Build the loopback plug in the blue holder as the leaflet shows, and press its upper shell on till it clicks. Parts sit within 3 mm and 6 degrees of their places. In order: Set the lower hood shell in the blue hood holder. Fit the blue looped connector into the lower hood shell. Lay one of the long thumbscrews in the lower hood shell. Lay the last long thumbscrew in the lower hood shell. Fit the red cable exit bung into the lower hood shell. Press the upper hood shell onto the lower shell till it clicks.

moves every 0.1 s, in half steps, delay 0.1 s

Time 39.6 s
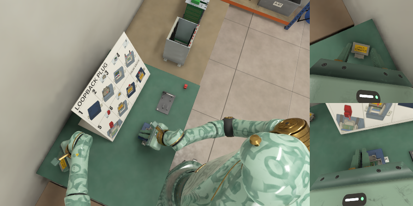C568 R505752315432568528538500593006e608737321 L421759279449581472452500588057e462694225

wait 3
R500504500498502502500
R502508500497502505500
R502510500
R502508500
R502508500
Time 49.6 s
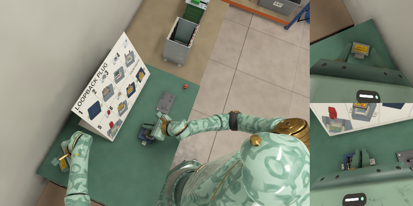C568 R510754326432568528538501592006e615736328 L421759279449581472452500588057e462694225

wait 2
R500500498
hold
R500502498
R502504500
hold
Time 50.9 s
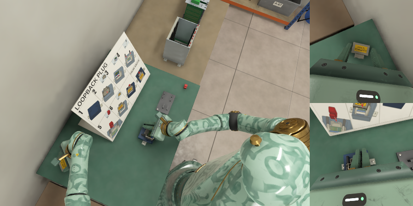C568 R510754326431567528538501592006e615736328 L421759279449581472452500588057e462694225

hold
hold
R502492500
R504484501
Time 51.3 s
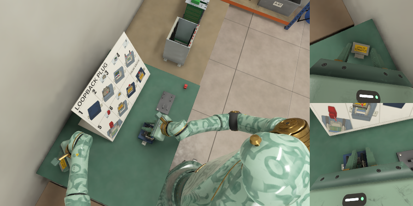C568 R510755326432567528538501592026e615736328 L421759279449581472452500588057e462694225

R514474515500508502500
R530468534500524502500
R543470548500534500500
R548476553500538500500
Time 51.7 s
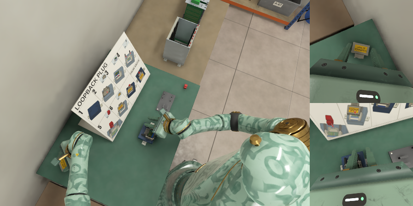C568 R514749331434567535548502588026e617736327 L421759279449581472452500588057e462694225

R548486553502540500500e512516469
R548490553502540500500e509516465
R546492549502540500500
R545494547502540500500
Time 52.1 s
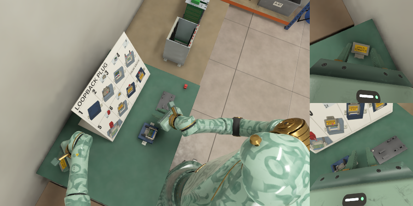C568 R524747342446567551570502571026e619739322 L421759279449581472452500588057e462694225

R545496547502540500500
R543496546502538500500
R543498546502538500500
R543498546502540500500
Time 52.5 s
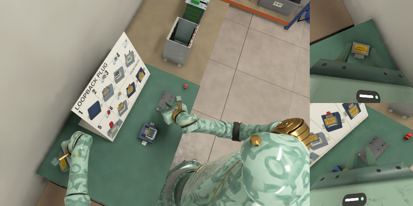C568 R533746352462567564587501550026e619741316 L421759279449581472452500588057e462694225

R543498546502540500500
R540498544502538500500
R542500544502538498500
R542500544502538498500
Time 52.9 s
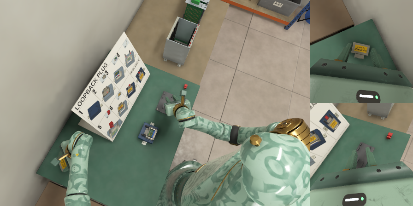C568 R541746360479566572596501527026e617742312 L421759279449581472452500588057e462694225

R545500546502538500500
R545500547502538500500
R547504547502538500500
R548504549502538500500
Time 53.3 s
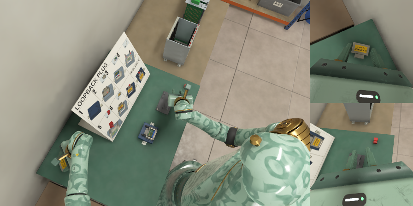C568 R551746371503566575600500496026e613741310 L421759279449581472452500588057e462694225

R548508551502538500500
R550512552502538498500
R545518546502532498500
R531522530500520500500
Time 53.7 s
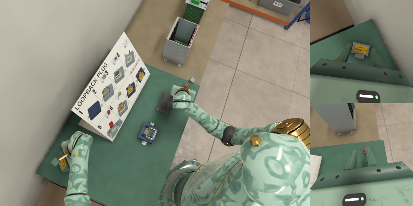C568 R562749382524565572595500469026e609740311 L421759279449581472452500588057e462694225

R518520517
R508514507500502500500
R502508502
hold
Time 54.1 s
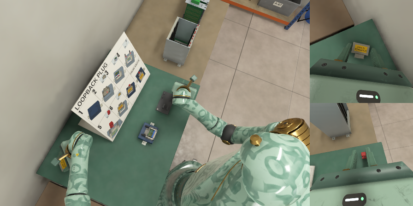C568 R565753385528566570593500463026e609740312 L421759279449581472452500588057e462694225

hold
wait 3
R504508501
R509516504502502500500
R510522506
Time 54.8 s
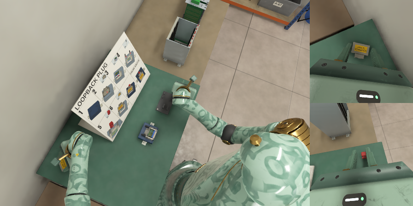C568 R565754386528565570593500463026e609740312 L421759279449581472452500588057e462694225

R505520505
R502516502500502502500
R502512500
R502508500
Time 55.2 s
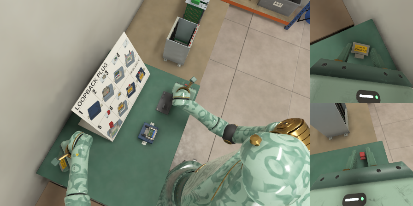C568 R566758387529565570592500462026e611740313 L421759279449581472452500588057e462694225

R500506500
R500502500
hold
hold
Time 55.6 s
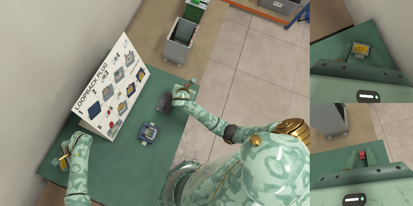C568 R566759386529565570592500461026e612740313 L421759279449581472452500588057e462694225

hold
hold
R502500500500500500483 L500498500500500500515
hold
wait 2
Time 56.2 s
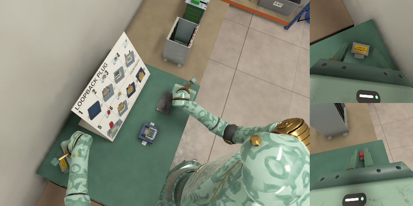C568 R566759387529565570592500461015e612740313 L421759279449581472452500588072e462694225

R500492498 L498508498
R498482498500498500500 L493522495498502500500
R490466490500490500500 L490526494
R476450473500476500500 L495518497498502500500
R462446457500466500500 L500510500
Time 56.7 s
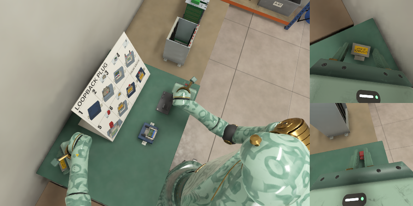C568 R565756386527565571593500464015e611740313 L420763278449581472453501588072e463695226

R454458447500462500500 L502508500
R449474444500462500500e514504497
R449482444500462500500
R451488445498460500500
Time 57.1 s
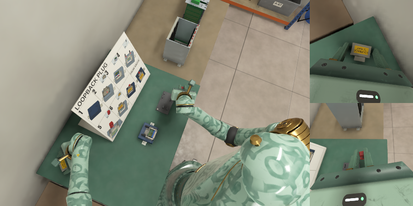C568 R556747376508565576599500489015e614741310 L420765278449581472453501588072e463696227

R454492447498460500500
R454494449498462500500
R454494449498462500500
R454494449500460500500
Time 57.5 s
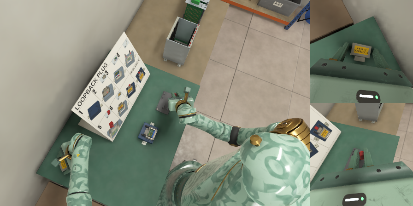C568 R546745364487565575598500518015e617742311 L420765278448581472453501588072e463696227

R454496449500460500500
R454498447498462500500
R454498447498462500500
R454498447498460500500
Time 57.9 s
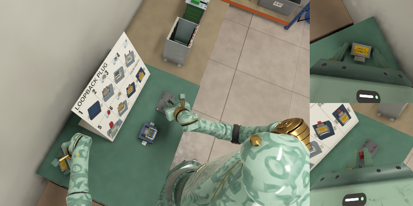C568 R537744355469565569591500541015e619742314 L420765278448581472453501588072e463696227

R454500447498460500500
R454502447498462500500
R453502445500462500500
R451502443500460500500
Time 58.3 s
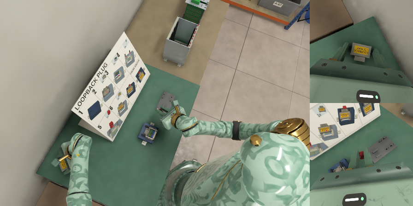C568 R526744342449566556574500567015e618740318 L420765278448581472453501588072e463696227

R450504441498460500500
R448508438498460500500 L500500500
R447514436498462500500
R453516445500470500500
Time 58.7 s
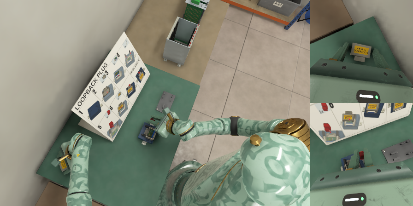C568 R515745330436566539552500585015e615738323 L420765278448581472453501588072e463696227

R467520462500480500500
R481520478
R494514491498496500500
R499506496
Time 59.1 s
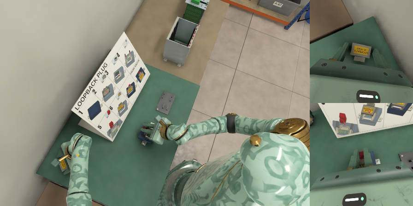C568 R508749321431566529538500592015e611736325 L420765278449581472453501588072e463696227

hold
hold
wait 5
R500502502498502502500 L502498500500500500479
R500504502499504504500
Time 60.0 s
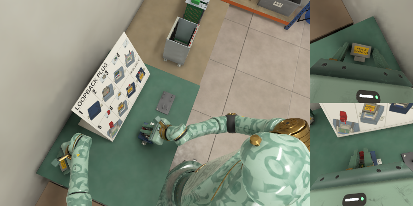C568 R507750321430566528537500593015e612736325 L420765278449581472453501588072e463696227

R502506502
R502506500
R502504500
R502502500
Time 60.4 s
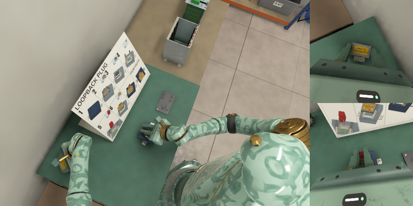C568 R507751321430565529539501592015e613736325 L420765278449581472453501588057e463696227

R502502498507500496500 L500500500500500500490
R502502498517500492500
R500502498523500491500
R499502496523500491500
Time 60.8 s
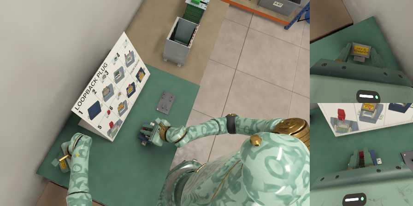C568 R508752321431565532539495592015e612736324 L420765278449581472453501588057e463696227

R499502496
R499500494
R500502498491500504500
R502504502483500508500
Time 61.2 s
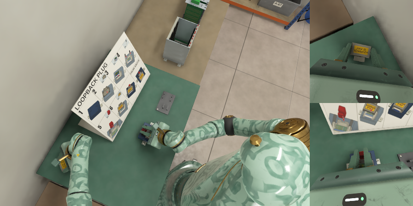C568 R507753320434564539539485591015e609736322 L420765278449581472453501588057e463696227

R503504503477500509500
R503504503479500509500
R502502502487500505500
hold
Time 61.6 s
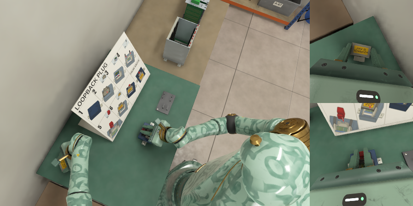C568 R508753321430565530539499592015e613736325 L420765278449581472453501588057e463696227

hold
R500502500
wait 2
R500502500500500500510 L502488498
R500502500500500500504 L507472496
